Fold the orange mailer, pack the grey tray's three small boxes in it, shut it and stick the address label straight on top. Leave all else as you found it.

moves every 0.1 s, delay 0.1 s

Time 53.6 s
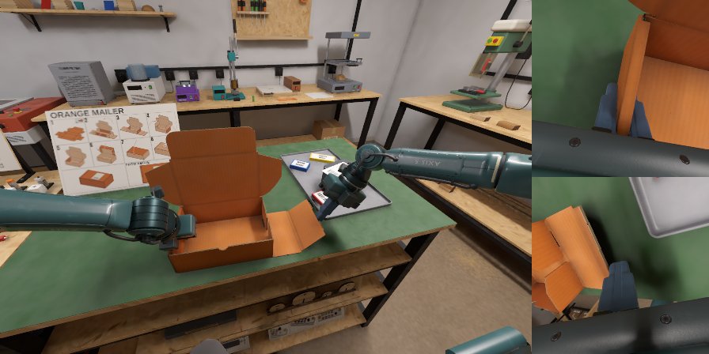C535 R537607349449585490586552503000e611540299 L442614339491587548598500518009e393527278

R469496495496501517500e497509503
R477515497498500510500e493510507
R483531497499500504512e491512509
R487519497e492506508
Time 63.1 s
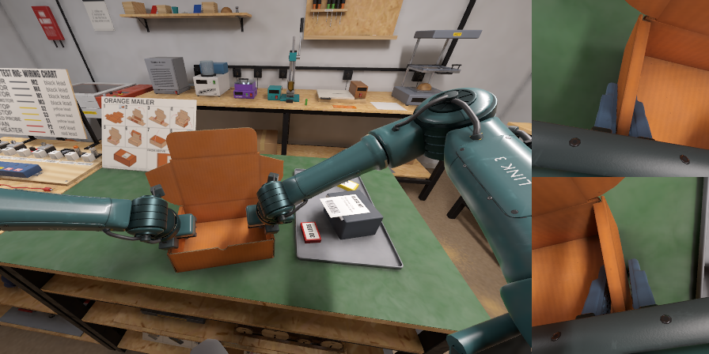C535 R500613350492587549599499517020e569526321 L442614339492587548599500517009e393527277

R501491494
R502478490499501500514
R502460495490502499500e515486493
R503447501479506498525e514484492
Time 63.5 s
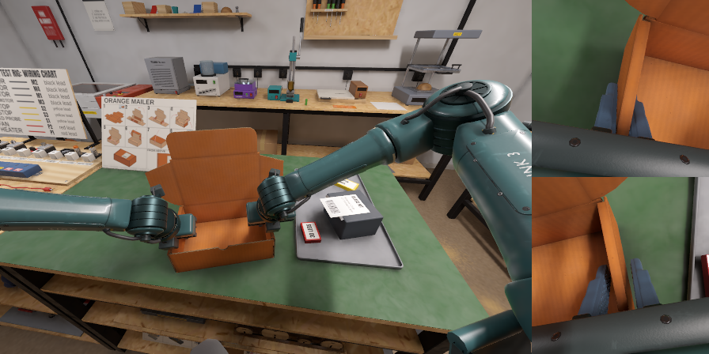C535 R501604348494589544599500515034e572522319 L442614339492587548599500517009e393527277

R505442504474518501500
R506443504474531505500
R507448505476538509500 L499501503
R506454507479540513500 L498501507
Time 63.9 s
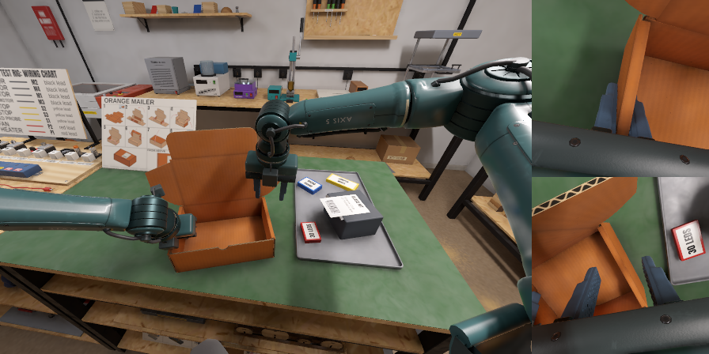C535 R503583349498599514598505482050e574517317 L442614339492587548599500517009e393527277

R504461511480537520500 L497501512
R502467514482533527500 L497501513
R501471516482530531500e533515491 L498501512
R499472517480527533500e531519491 L498501509
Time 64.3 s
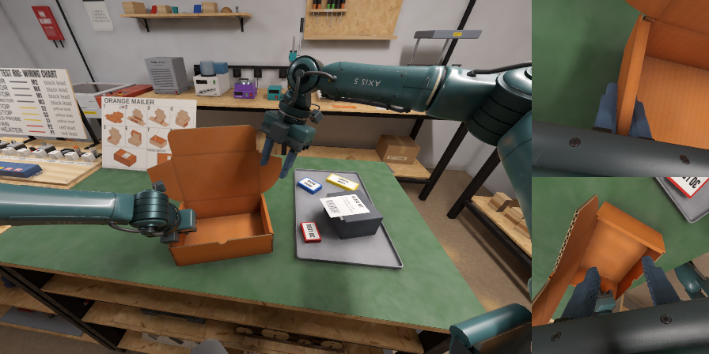C535 R505565355461592493565522427050e586520313 L441614344492587548599500517009e394527278

R498472517477524534500e525525494 L498502505
R498472518475522534500e520526495 L499503503
R497473519472519533500
R492476521472515530500
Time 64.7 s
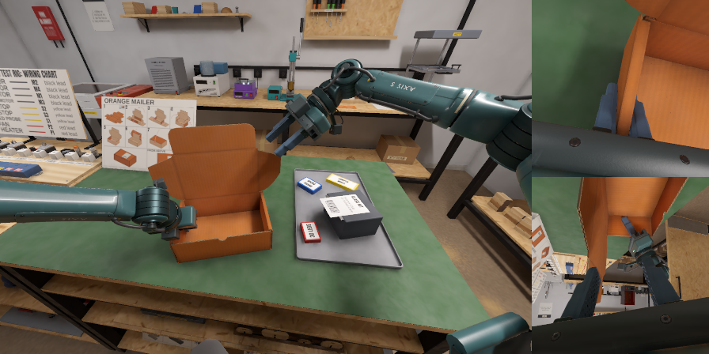C535 R504553362419557486526513404050e594530311 L441614345492587548599500517009e394528279

R473487523479509521500
R454498519489504511500
R447506508
R456509498500500501460
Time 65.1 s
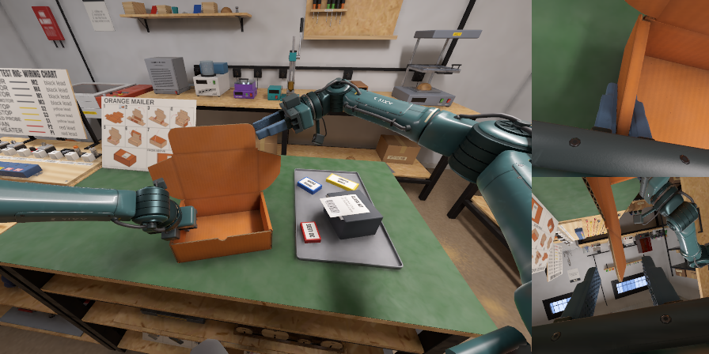C535 R491550369408535484516497401050e587536316 L441614345492587548599500517009e395527279

R473507496501500500460
R490503499500500500460
R499501500500500500460
hold
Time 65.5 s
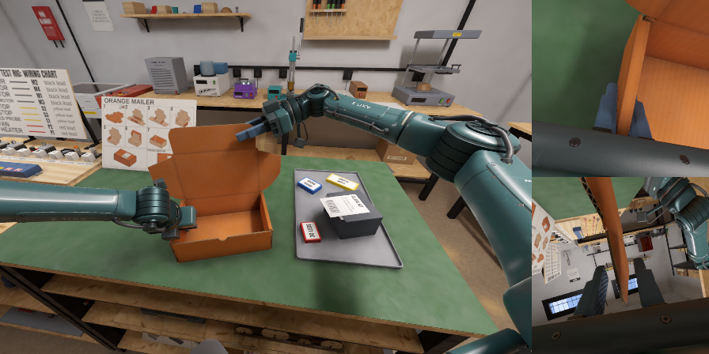C535 R482552368408535484516498401023e580537319 L441614345492587548599500517009e395527279

hold
hold
hold
hold
